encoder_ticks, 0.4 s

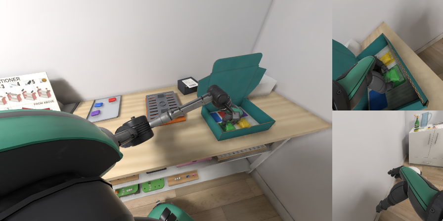R joints -10 10 1 143 131 104 -60, 354 -407 100, 65 -40 -64, -53 -85 -1, 96, tips 15 -12 123, 21 106 124, 4 106 125, -13 107 122, -28 104 102. L joints 51 23 -42 88 45 -70 -3, 586 54 23, 0 1 -100, -75 66 1, 16, tips 15 -24 125, 15 -67 126, 6 -43 73, -10 -41 65, -21 -40 58. Torso joints 234. Base. Head 38 36. Camera 128 53 472, 55 49 -67, 61 -79 -8
1938,2165,2064,3680,3540,3230,1370,96,15,-12,123,21,106,124,4,106,125,-13,107,122,-28,104,102,2628,2308,1569,3044,2564,1251,2017,16,15,-24,125,15,-67,126,6,-43,73,-10,-41,65,-21,-40,58,234,0,0,2048,2476,2458

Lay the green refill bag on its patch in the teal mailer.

1938,2165,2064,3680,3540,3230,1370,96,15,-12,123,21,106,124,4,106,125,-13,107,122,-28,104,102,2627,2310,1569,3048,2563,1249,2019,16,15,-23,125,15,-69,126,6,-43,73,-10,-41,65,-21,-40,58,234,0,0,2048,2475,2458
